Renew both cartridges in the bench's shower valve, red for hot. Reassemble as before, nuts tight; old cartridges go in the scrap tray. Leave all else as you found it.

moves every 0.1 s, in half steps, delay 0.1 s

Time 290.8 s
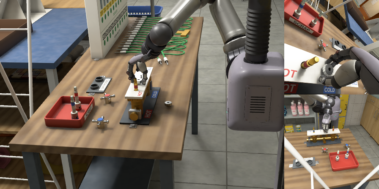C526 R486649573501600500417501555031t513517605i520561605m505561605r492533555e555587615

R500498500500358503500
R500500500500364503500
R497498500500370503500
R498498499499370502500
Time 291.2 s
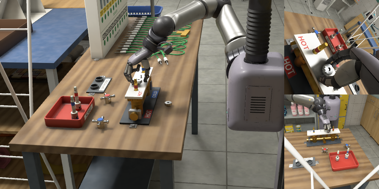C526 R486649573501600500406501466031t513517605i520561605m505561605r492533555e564608631

R498498499500368500500
R498500499500362500500
R500500497499356502500
R500498497499352502500
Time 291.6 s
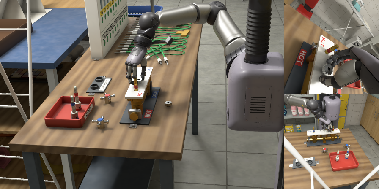C526 R486649573501600501448501415031t513517605i520561605m505561605r492533555e559611631

R501498496497350500500e395498454
R501498496497348500500m501501500
R503498492499348502500
R501498496499348502500
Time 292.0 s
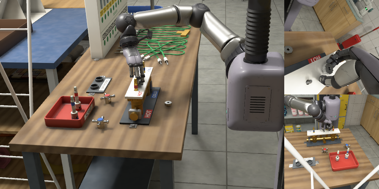C526 R486649573501600500532500405031t513518605i520561605m505560605r492533555e542610624

R500498497500350500500t500501500e420484423
R501498498501380498500t500505500i500496500m500494500e446474434
R501498498501428498500m500490500
Rt500505500i500496500m500495500e492480480
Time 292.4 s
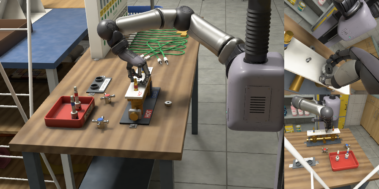C526 R486649573500600500593500462029t513519605i520560605m506560605r492533555e528608612

Rt500505500i500496500m500498500
Rt500499500i500496500m500501500
Rt500499500i500496500
Rt500505499i499499500m500497499
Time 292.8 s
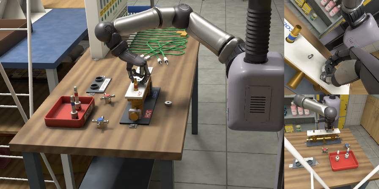C526 R486649573501600500597499475021t513522605i520556605m506556606r492533555e527605609

Rt501511497i499497499m499494498r500501498
R501500498500530500500t501515496i499495498m499492497r500500497e515486506
R501500498502578501500i499494498
R501498498502620501500t501514496i499493498r500500498
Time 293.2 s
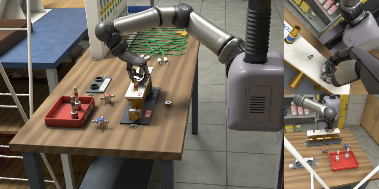C526 R486649573501600500594500467019t512524604i520555605m505555605r492534553e527605609

R501498498500642500500r500500498
R501498498499648502500r500500498
R500498497499650502500t503515496i499493498m500492497r500500498
R500498497499650502500t503517495i499492498m500490497r500500498
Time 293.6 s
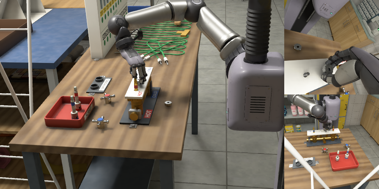C526 R486649573500600501530501405019t512524604i520555605m505555605r492534550e544602621

R500498497500650500500t503519494i498491497m500490496r500501498e612500546
R500498497499650502500i498490497r500501498
R500498497499650502500m500490496
R500498497499638502500r500501499
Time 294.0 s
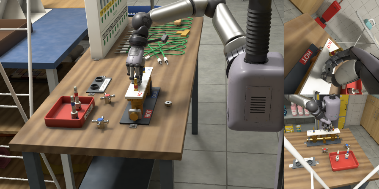C526 R486649573500600501455501411018t513524604i520555605m505555605r492535548e558602627

R500498497497622500500e556432464
R500498497497608500500e529456474
R498498499499604502500t501516495i499492498m500492497r500501499e506470477
R498498499500610500500t502518494i499491497m500491496e490458463
